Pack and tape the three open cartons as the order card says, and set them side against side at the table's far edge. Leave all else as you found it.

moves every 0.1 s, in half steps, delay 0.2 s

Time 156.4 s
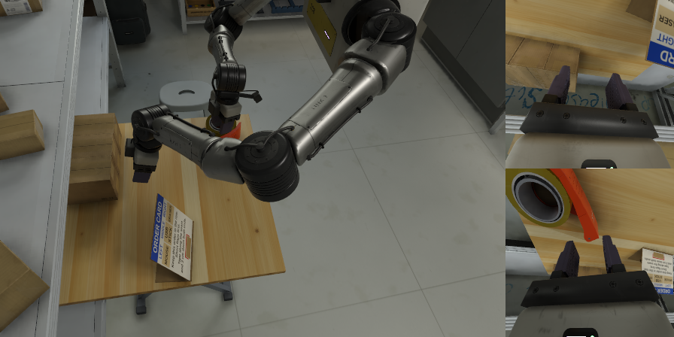C553 R494710447486599492555501416041e491677531 L443700395470595495518500402059e520631351

hold
hold
hold
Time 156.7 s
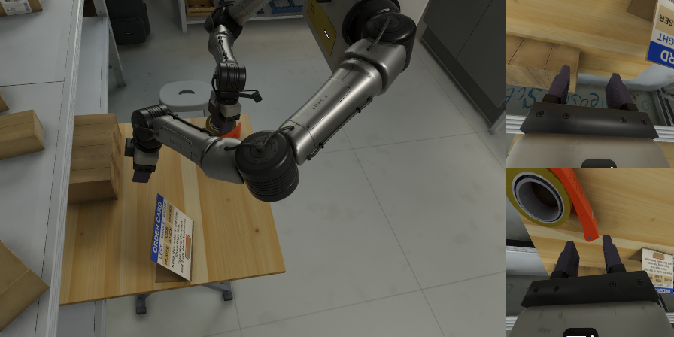C553 R494710447486599492555501416041e491677531 L443700395469595495518500402059e520631351

done
